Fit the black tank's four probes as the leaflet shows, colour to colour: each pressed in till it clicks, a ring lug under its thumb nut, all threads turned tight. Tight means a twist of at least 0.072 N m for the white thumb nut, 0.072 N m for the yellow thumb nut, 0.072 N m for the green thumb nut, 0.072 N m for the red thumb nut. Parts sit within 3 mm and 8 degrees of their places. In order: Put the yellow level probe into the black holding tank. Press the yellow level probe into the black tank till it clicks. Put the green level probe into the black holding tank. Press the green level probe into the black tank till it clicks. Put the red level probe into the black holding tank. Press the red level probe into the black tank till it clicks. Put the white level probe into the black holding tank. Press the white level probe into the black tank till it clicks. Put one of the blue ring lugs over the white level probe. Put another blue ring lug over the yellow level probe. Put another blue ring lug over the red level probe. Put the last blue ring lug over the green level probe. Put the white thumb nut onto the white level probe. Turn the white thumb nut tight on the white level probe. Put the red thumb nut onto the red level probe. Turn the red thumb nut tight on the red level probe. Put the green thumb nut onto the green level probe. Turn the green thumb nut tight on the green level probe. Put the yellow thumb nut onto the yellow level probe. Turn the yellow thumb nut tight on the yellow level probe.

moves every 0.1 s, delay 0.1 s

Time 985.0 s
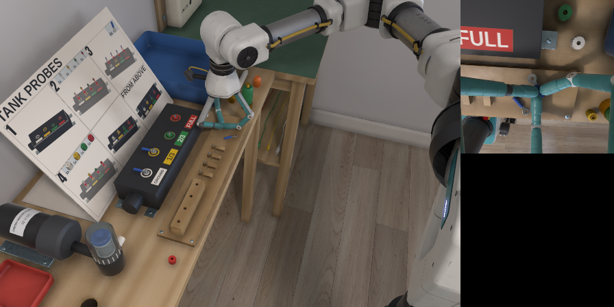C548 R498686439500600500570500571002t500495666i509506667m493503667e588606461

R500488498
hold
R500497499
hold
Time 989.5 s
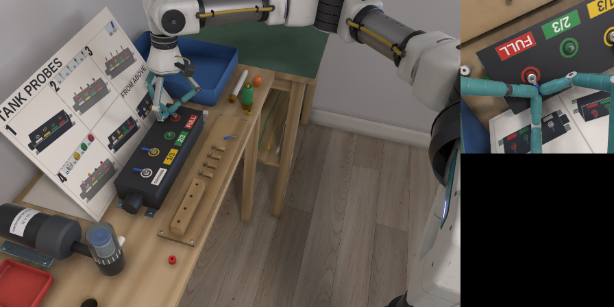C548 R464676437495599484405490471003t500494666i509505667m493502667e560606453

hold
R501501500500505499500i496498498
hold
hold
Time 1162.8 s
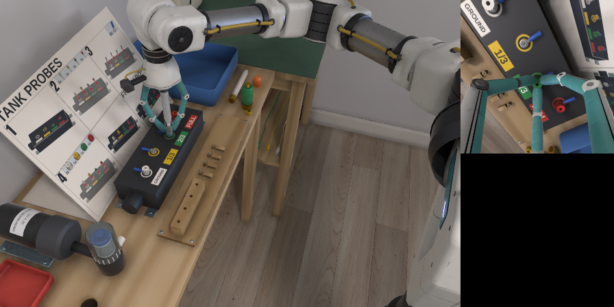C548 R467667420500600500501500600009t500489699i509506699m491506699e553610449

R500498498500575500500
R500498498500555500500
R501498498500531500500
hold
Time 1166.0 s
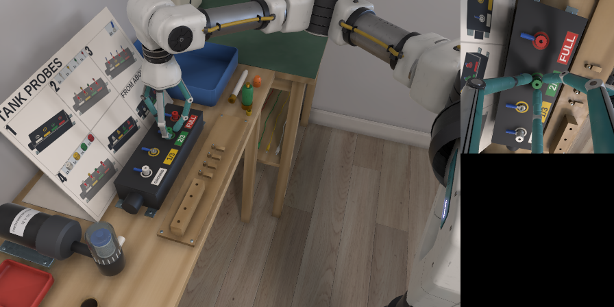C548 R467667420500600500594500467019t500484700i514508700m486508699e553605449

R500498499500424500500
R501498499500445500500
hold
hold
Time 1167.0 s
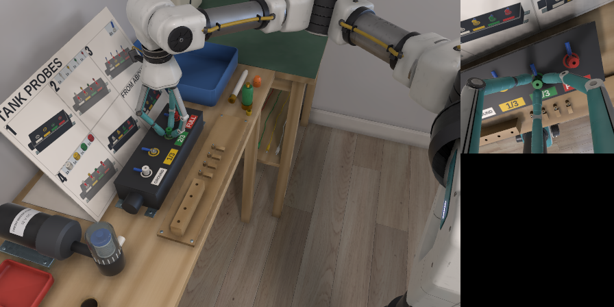C548 R467667420500600500593500536019t500484700i514508700m486508699e553605449

Rt500505500
Rt500505500i499500500m504498500
Rt500501499m499500500
Rt500505498i492495497m506496498
Rt500509496i486491494m511493495
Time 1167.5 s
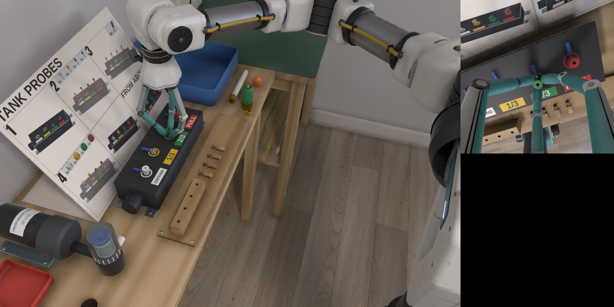C548 R467667420500600500593500536011t500489699i510506700m489506699e553605449

Rt500506498i490494496m508495497
R501498499500504500500t500507498i490493496m509495497e501497501
R501498499500524500500t500509497i488492495m510494496e501498501
R501498499500548500500i487492495m511494496
R500499499500567501500t500510497
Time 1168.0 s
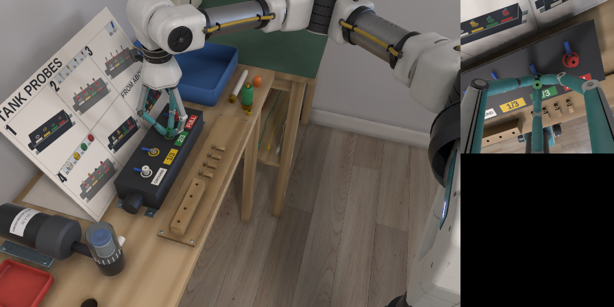C548 R467667420500600500597500523010t500489699i510505699m490506699e553605449

R500498499500576501500e501502500
R501498499500579500500t500511496i485492494m512492495
R501498498500579500500t500512496i483491493m514491494
R501499498500579500500t500513495i482490492m515490493
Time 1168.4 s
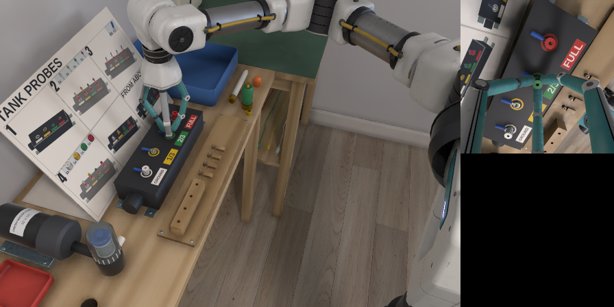C548 R467667420500600500583500444009t500489699i510506699m490506699e554605449

R501498498500579500500e499502500
R501498498500580500500
R500498498500580500500
R500498498500580500500e499502499
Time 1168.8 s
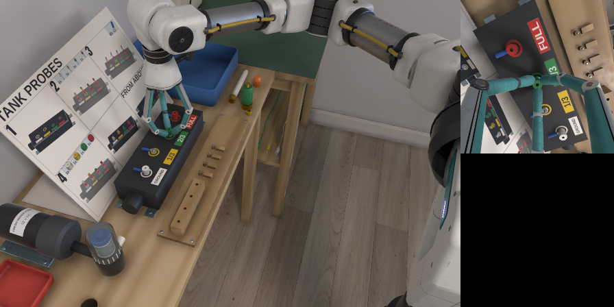C548 R467667420500600500509500400009t500490699i509506699m491506699e553606449

R500498498500579500500
R501498499500579500500
R501498499500579500500
R500498499500580501500e501502500
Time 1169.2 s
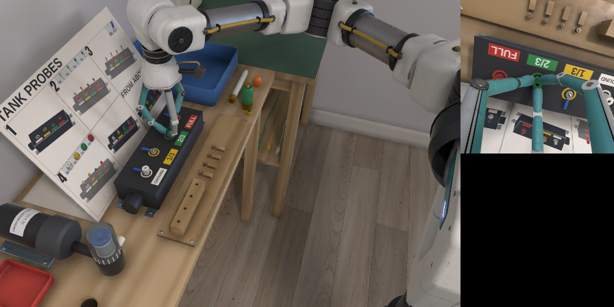C548 R467667420500600500428500431009t500490699i509506699m491506699e553607449

R500498498500580501500
R500498498500580501500
R500498498500579500500
R500498499500579500500e500503500
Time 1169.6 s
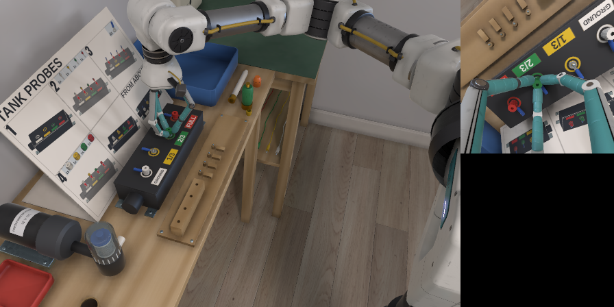C548 R467667420500600500401500513009t500489699i509506699m491506699e553608449

R500498499500579500500
R501498499500580501500
R501498499500580501500i484489493m515489493e501503500
R501498499500580501500
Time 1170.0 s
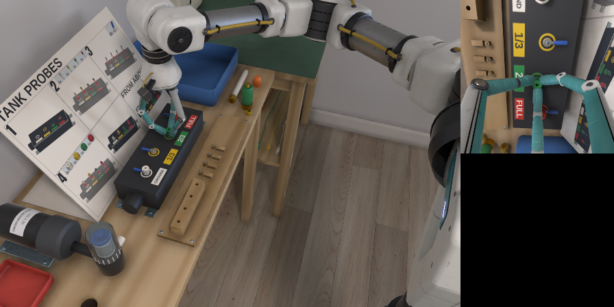C548 R467667420500600500447500585009t500489699i509506699m491506699e553609449

R500498499500579500500
R500498498500579500500e499504499
R500498498500575500500
R500498498500555500500
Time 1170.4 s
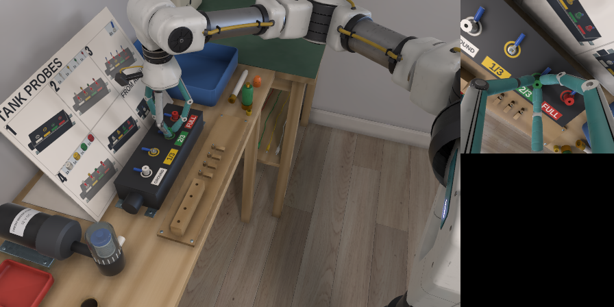C548 R467667420500600500533500595009t500489699i509505699m490506699e553610448

R501498499500531500500
Rt500511496i485491494m512490494
Rt500509497i488492495m510492496
hold
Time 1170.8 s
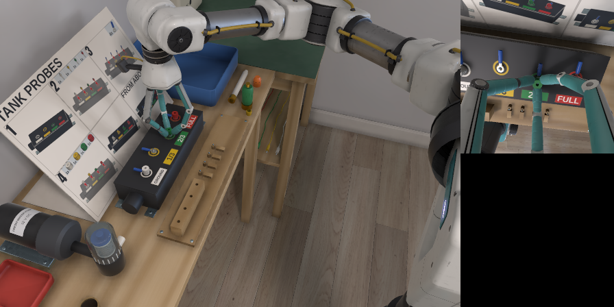C548 R467667420500600500565500576009t500489699i510505699m490505699e553611448

hold
R500498498500475500500t500505499i494496498m505496498
R500498498500451500500t500501500i499500500m501500500e501496501
R500498498500431500500t500499500i501500500m499500500
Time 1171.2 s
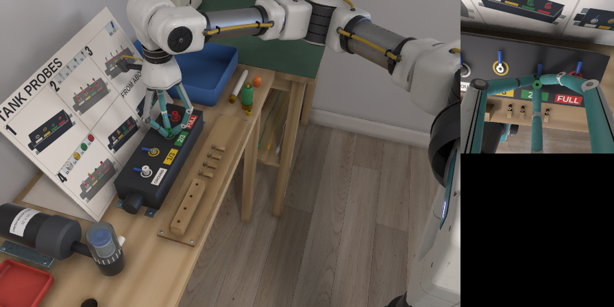C548 R467667420500600500556500583010t500489699i510506700m489505699e553611448

R501499498500424500500t500498500i502500500m499501500
R501499499500421500500t500498499i502500499m499501499
R501499499500420500500t500498500i502501500m498502500e503496502
R500498499500420500500t500498500i502501500m498501500
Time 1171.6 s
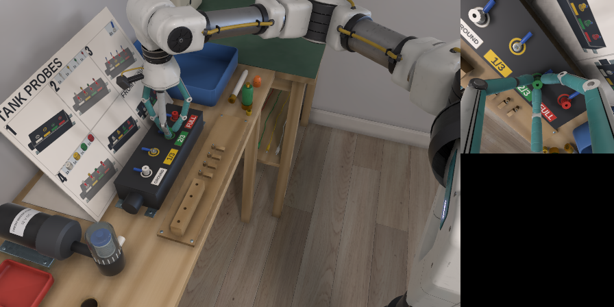C548 R467667420500600500475500597014t500486699i512507699m488506699e553609449

R500498498500421500500i502501500m499501500
R501499499500421500500t500499500
R501499499500421500500t500499500m500501500e501497501
R501499499500421500500
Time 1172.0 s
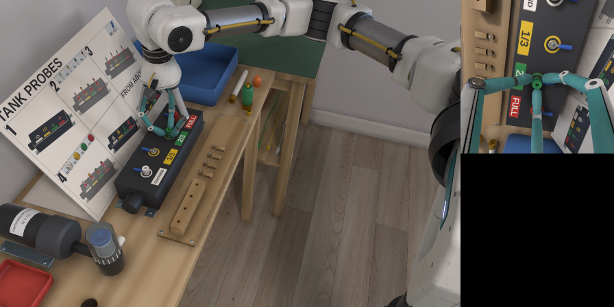C548 R467667420500600500409500542018t500485699i514508699m487508699e553608449

R500498499501420500500
R500498499501420500500
R500499499501420500500e499497500
R501499498500421500500
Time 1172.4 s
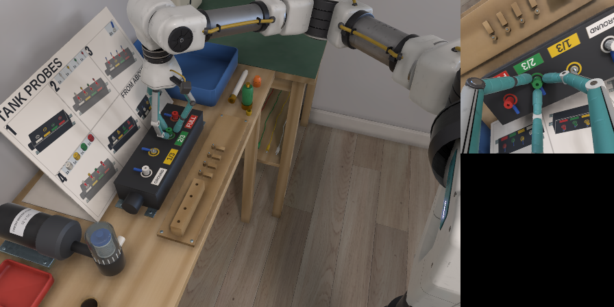C548 R467667420500600500411500455019t500484699i514508699m487508699e553607449

R501499498500421500500
R501499498500421500500e501497501
R501499499500421500500
R500498499501421500500
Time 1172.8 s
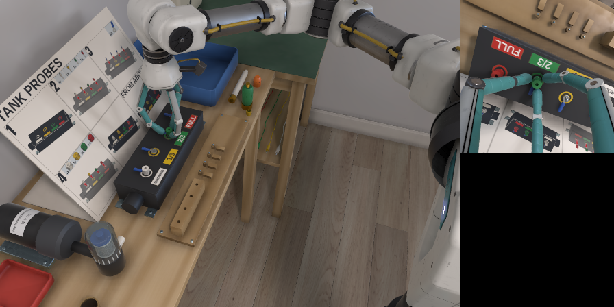C548 R467667420500600500478500402019t500484699i514508699m487508699e554606449

R500498499501420500500
R500498499501420500500e500497500
R501499499500420500500
R501499499500421500500
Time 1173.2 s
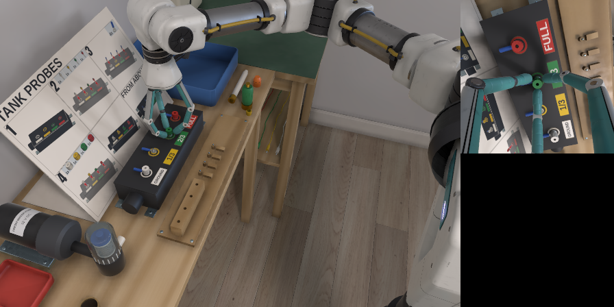C548 R467667420500600500563500422019t500484699i514508699m487508699e553605449

R501499499500421500500
R500499498501421500500e500498500
R500498498501425500500
R500498498500445500500
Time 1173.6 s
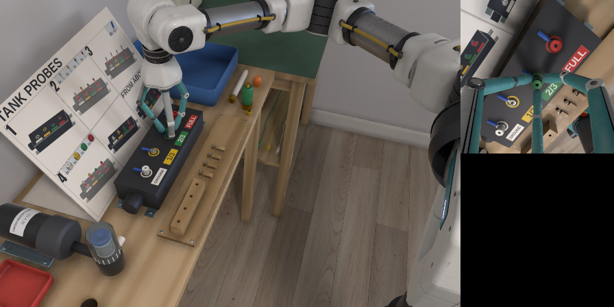C548 R467667420500600500600500499019t500484699i514508699m487508699e553605449

R501498499500469500500
hold
R501499499
hold
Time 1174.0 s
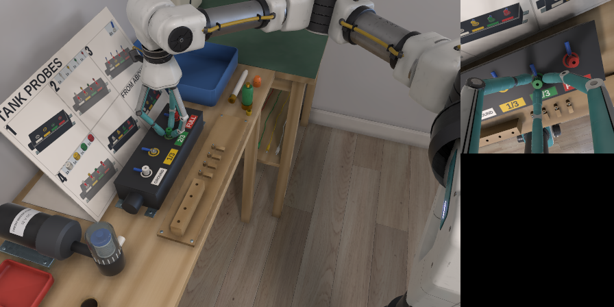C548 R467667420500600500593500536019t500484699i514508699m487508699e554605449

hold
Rt500505500i496498500m503498500
hold
Rt500505500i496498500
Rt500499500i496498500m503498500
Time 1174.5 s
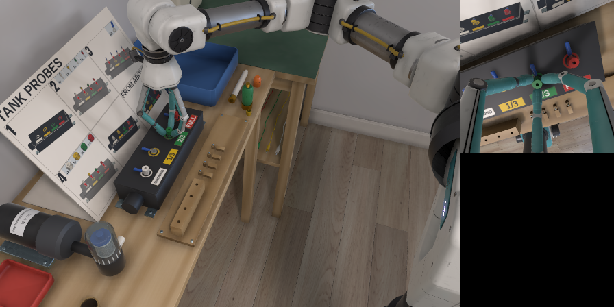C548 R467667420500600500593500536012t500488700i511507700m489507699e554605449

Rt500499500i499500500m499500501
Rt500506498i493496497m505497498
Rt500512496i487492494m512493495
hold
R500499498500513500500
R500498498500537500500
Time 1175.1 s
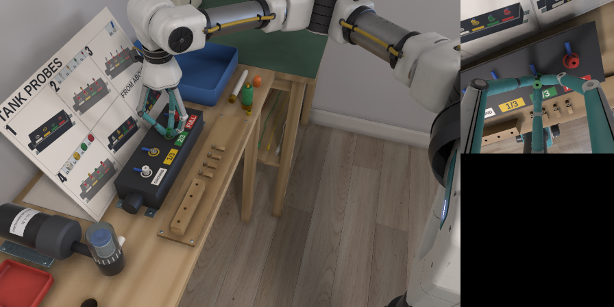C548 R467667420500600500594500533009t500489699i509506699m491506699e554605449

R500498499500559500500e500501500
R500498499500572500500i487492495m510492496
R501498499500577500500t500511496i485491494m512491495
R501498498500579500500t500512496i484490493m514490494e500502500
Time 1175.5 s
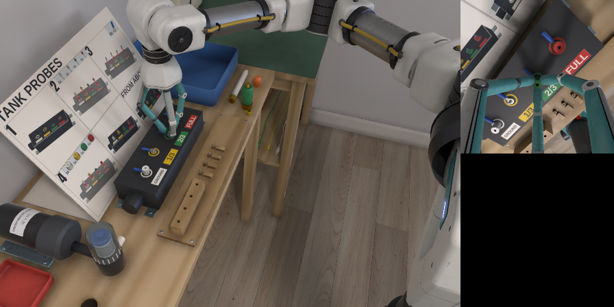C548 R467667420500600500593500464009t500489699i509506699m491506699e553605449

R500498498500580500500t500513495i483490492m515489493
R500498498500580500500
R500498499500579500500e500502500
R500498499500579500500m514490494
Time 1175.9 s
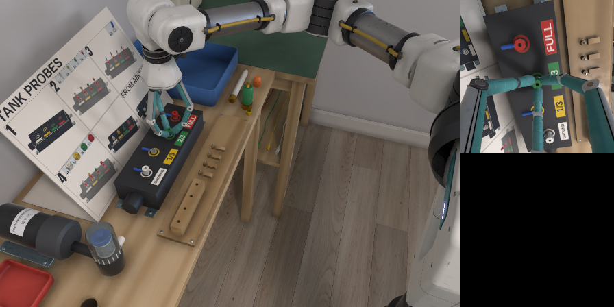C548 R467667420500600500530500405009t500489699i509506699m491506699e553606449

R501498499500579500500
R501498498500580500500e501502500
R500498498500580500500
R500498498500580500500
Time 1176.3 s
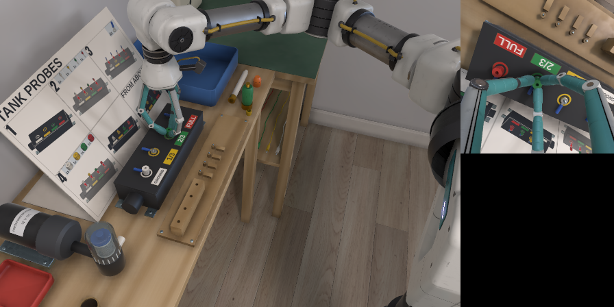C548 R467667420500600500445500417009t500489699i509506699m491506699e554607449

R500498499500579500500
R500498499500579500500e500502500
R501498499500579500500
R501498499500580500500
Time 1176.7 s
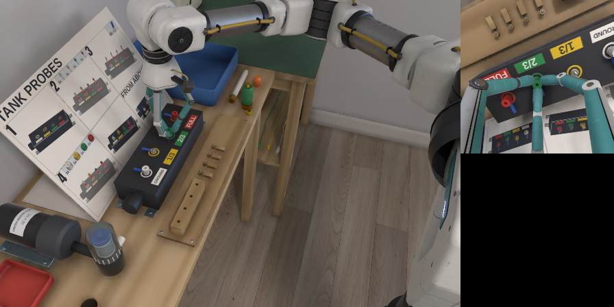C548 R467667420500600500400500490009t500489699i509506699m491506699e553608449

R501498499500580500500
R500498498500580500500i484490493m514489493e500503499
R500498498500579500500
R501498498500579500500
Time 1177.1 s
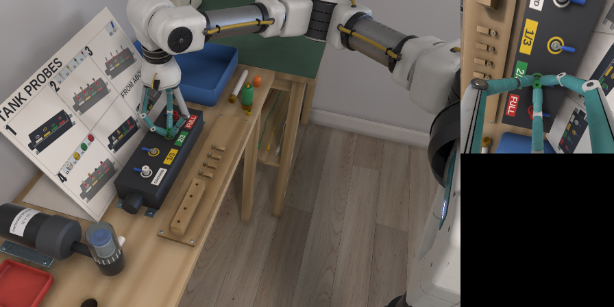C548 R467667420500600500430500571009t500489699i509506699m491506699e553609449

R501498498500579500500
R501498498500580500500e500503500
R501498498500580500500
R500498498500580500500
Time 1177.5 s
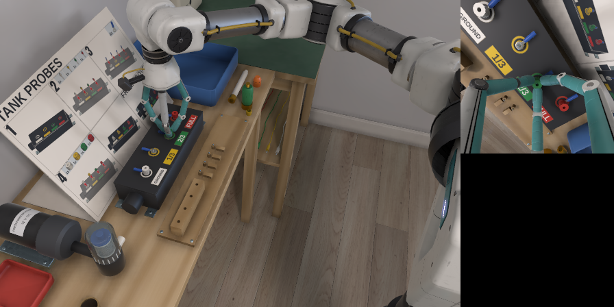C548 R467668420500600500512500599009t500489699i509506699m491506699e553610449

R500498498500566500500
R500498498501542500500i485489493
hold
hold
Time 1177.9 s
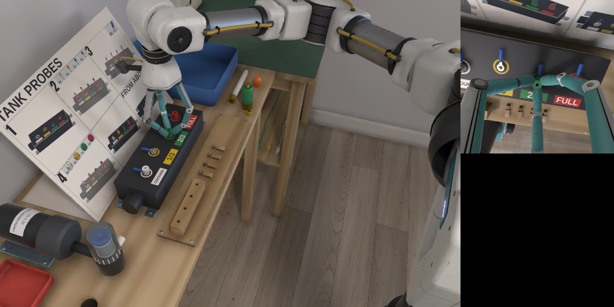C548 R467668420500600500564500577009t500489699i509506699m491506699e553611448

hold
hold
R501497499500476500500t500510497i489491495m511491495e502496502
R501497499500451500500t500503499i496497499m504497499
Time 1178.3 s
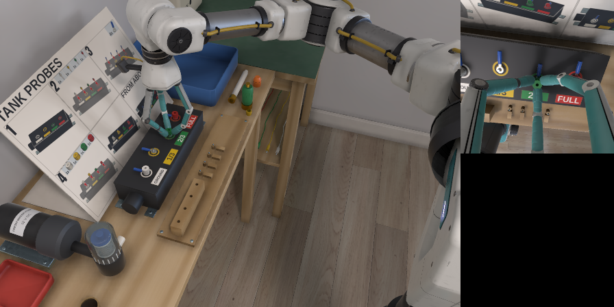C548 R467668420500600500561500579009t500489699i509506699m490506699e553611448

R501497499500431500500t500499500i501500500m500501500
R500498498500423500500t500499500i501501500m499501500
R500498498500421500500t500499500i502501500m499502500e502496501
R500499498500421500500t500498500m498501500
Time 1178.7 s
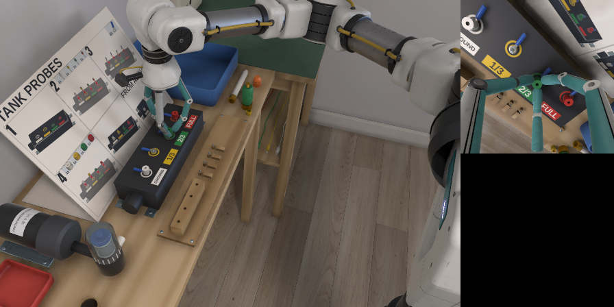C548 R467667420500600500486500599013t500487699i511508699m488507699e553610449

R501499499500421500500
R501499499500421500500m500501499
R501499499500420500500i502500500m500501500e501496501
R501499499500420500500t500499500m499500500
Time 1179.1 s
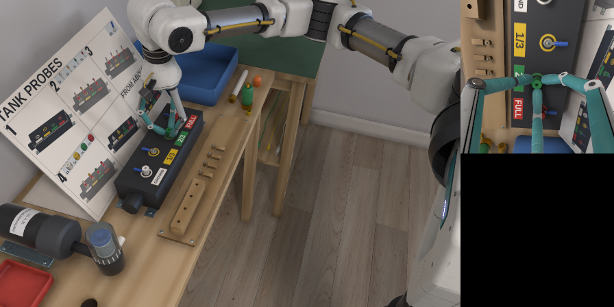C548 R467667420500600500414500551016t500485699i512508699m488508699e553609449

R501499499500420500500
R500499499501421500500t500499500i501501500m499500500
R500498499501421500500t500499500e499498500
R500498499501421500500i501500500
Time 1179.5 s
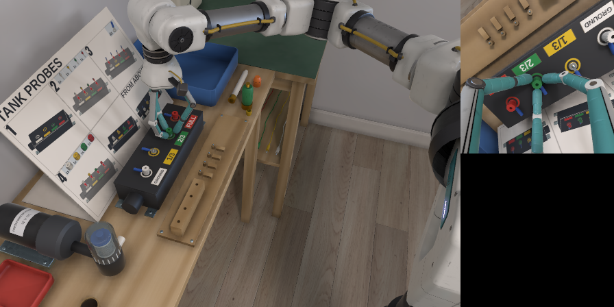C548 R467667420500600500406500466019t500484699i514508700m486508699e553608449

R501498499500421500500
R501499499500421500500e500496501
R501499499500420500500
R500499499501420500500
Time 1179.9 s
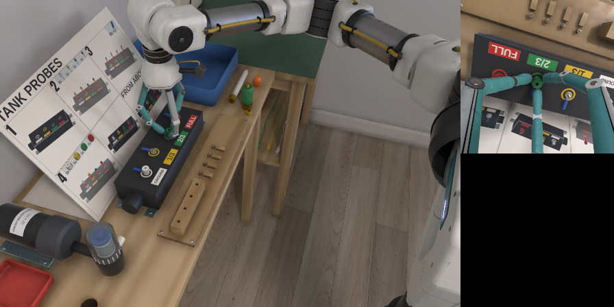C548 R467667420500600500468500405019t500484699i514508700m486508699e554606449

R501498498501420500500
R501498498501421500500e500497500
R501498498500421500500
R500499499500421500500
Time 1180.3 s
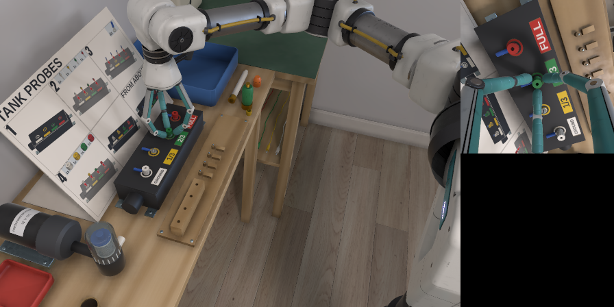C548 R467667420500600500553500415019t500484699i514508700m486508699e553606449

R500499499500421500500
R500499499501420500500e500498500
R501498499501420500500
R501498499500424500500
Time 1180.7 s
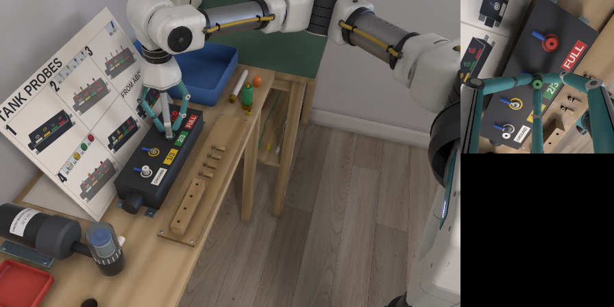C548 R467667420500600500599500488019t500484699i514508700m486508699e553605449

R501499499500445500500
hold
hold
hold
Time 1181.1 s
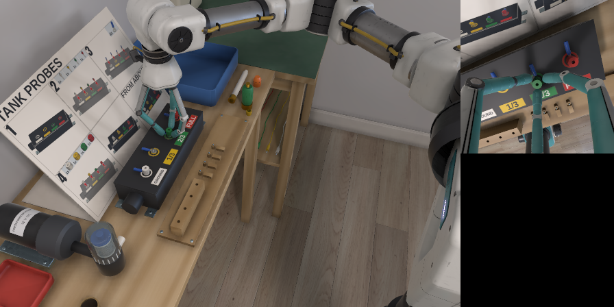C548 R467667420500600500594500535019t500484699i514508700m486508699e553605449

hold
hold
Rt500504500i495498500m504498500
hold
Rt500504500i495498500m504498500
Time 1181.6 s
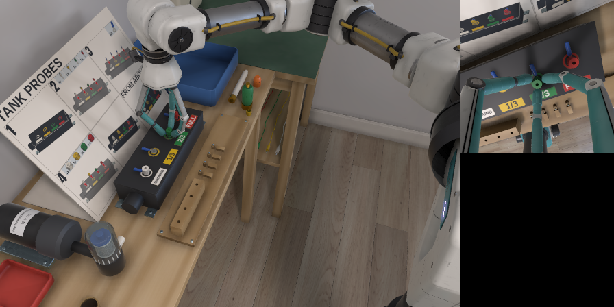C548 R467667420500600500593500536013t500487699i511507700m489507699e553605449

Rt500504500i495497500m504497500
Rt500503499i495497498m504497498
Rt500507497i489493495m510494496
Rt500512495i483490492m516490493
Rt500513495i483490492m517490493
R500498498500513500500
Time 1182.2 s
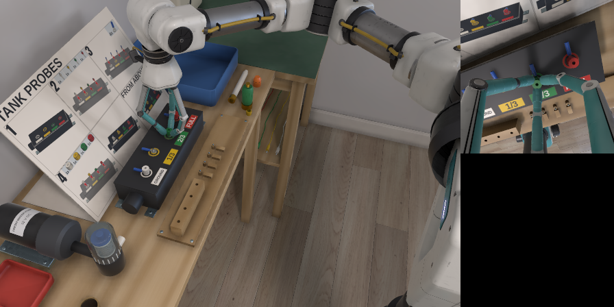C548 R467667420500600500593500536009t500489699i509506699m490506699e554605449

R500498498500537500500e500499500
R500498498500559500500
R500498498500572501500m515490493
R500498498500577501500e502501501
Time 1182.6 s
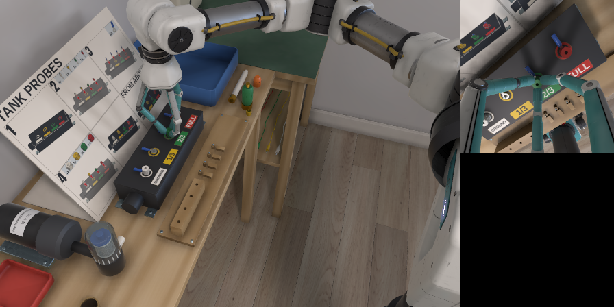C548 R467667420500600500599500485009t500489698i509506699m491506699e553605449

R500498499500579500500
R500498499500580500500
R500498499500580500500
R500498499500579500500e500502500
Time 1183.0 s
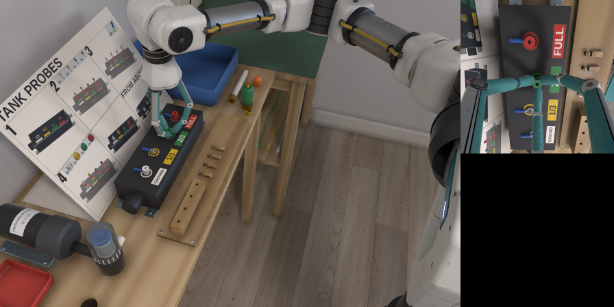C548 R467667420500600500550500414009t500489698i509506699m491506699e554606449

R501498499500579500500
R500498499500579500500
R501498498500580500500
R501498498500580500500e501502500
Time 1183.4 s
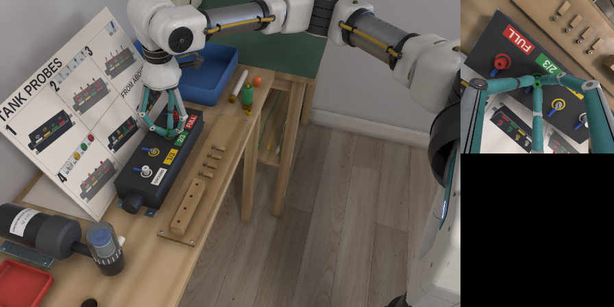C548 R467667420500600500465500406009t500489698i509506699m491506699e553607449

R501498498500580500500
R501498499500579500500
R500498499500579500500
R500498499500579500500e500502500
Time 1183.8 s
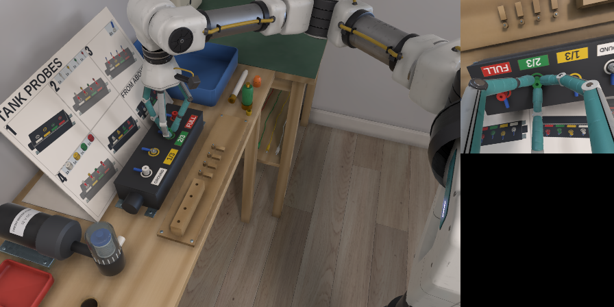C548 R467667420500600500405500469009t500489698i509506699m491506699e553608449

R500497498500580500500
R501497498500580500500
R501497498500580500500
R501497498500579501500e501503500
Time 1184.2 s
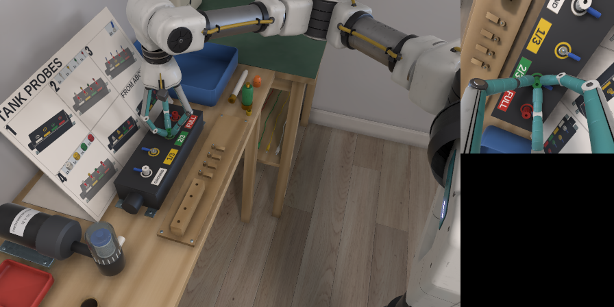C548 R467667420500600500416500554009t500489698i509506699m491506699e553608449

R501498498500579501500
R501498498500579500500
R501498498500579500500
R500497498500580500500e499503499
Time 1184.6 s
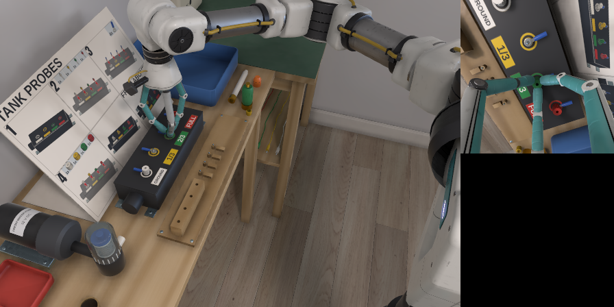C548 R467668420500600500489500599009t500489698i509506699m491506699e553610449

R500497498500580500500
R500497498500566500500
R500497498500542500500
Rt500511496i484489492m515489492
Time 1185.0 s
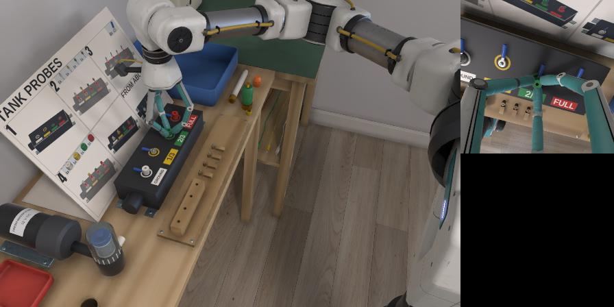C548 R467668420500600500561500580009t500489698i509506699m491506699e553611448

hold
R500497498500502501500
hold
hold
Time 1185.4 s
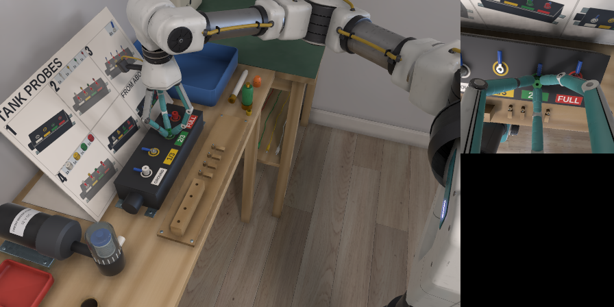C548 R467668420500600500566500576009t500489698i509506699m490506699e553611449

R500497498500475500500t500508497i487492494m512492495
R500497498501450500500t500503499i496497498m504497498e500495501
R500497498501430500500t500499500i501500500m500501500
R501497498500423500500t500499500i502500500m499501500
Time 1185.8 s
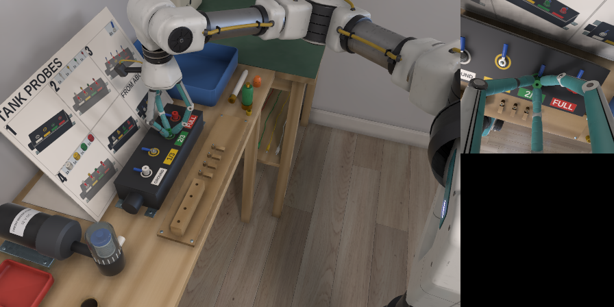C548 R467667420500600500530500595011t500488698i509507699m489506699e553610449

R501498499500421500500t500498500i502500500m499501500
R501499499500421500500t500498500i502500500e501496501
R501500499500420500500
R501499499500420500500
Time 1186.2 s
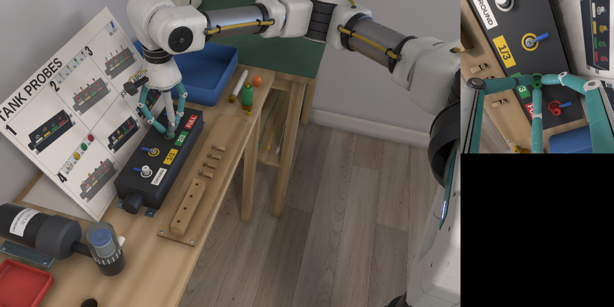C548 R467667420500600500445500583015t500486699i512508700m488507699e553609449

R501499499501420500500t500501500
R500499499501421500500e500496500
R500499499501421500500
R500498499500421500500t500499500i502501500m499500500
